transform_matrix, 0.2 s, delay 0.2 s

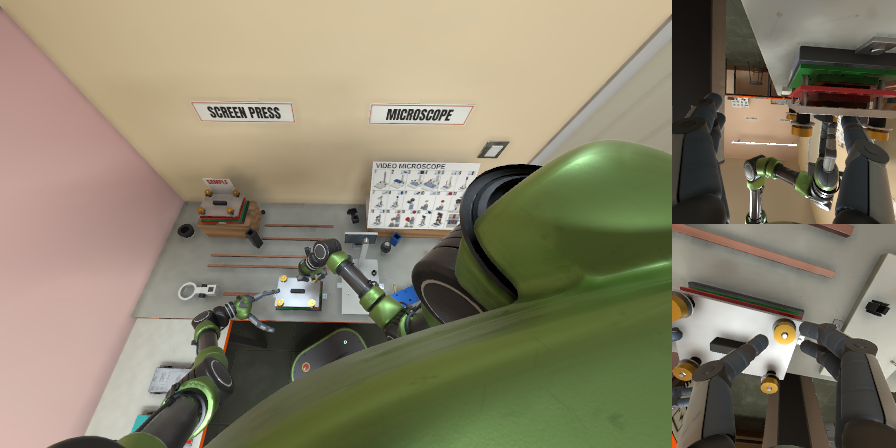R 397 -95 111, 0 0 -100, -19 -98 0, 34, tips 0 -26 145, 12 25 146, -12 25 146. L 368 99 72, -46 -79 -40, 86 -51 2, 126, tips 0 75 146, 12 -74 147, -12 -74 147. Base. Camera 91 -33 1021, 46 -26 -85, -49 -87 0
right matrix: 0.982 -0.187 0.001 0.397 -0.187 -0.982 -0.004 -0.095 0.002 0.004 -1.000 0.111; gripper: 0.034; thumb: 0.000 -0.026 0.145; index: 0.012 0.025 0.146; middle: -0.012 0.025 0.146
left matrix: 0.222 0.859 -0.460 0.368 0.331 -0.511 -0.794 0.099 -0.917 0.024 -0.397 0.072; gripper: 0.126; thumb: 0.000 0.075 0.146; index: 0.012 -0.074 0.147; middle: -0.012 -0.074 0.147
base: 0.000 0.000 0.000

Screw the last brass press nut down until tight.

right matrix: 0.902 0.431 -0.004 0.397 0.431 -0.902 -0.001 -0.095 -0.004 -0.001 -1.000 0.115; middle: -0.012 0.026 0.146
left matrix: 0.207 0.862 -0.464 0.368 0.343 -0.508 -0.790 0.100 -0.916 0.004 -0.401 0.070; thumb: 0.000 0.075 0.145; index: 0.012 -0.074 0.146; middle: -0.012 -0.074 0.146
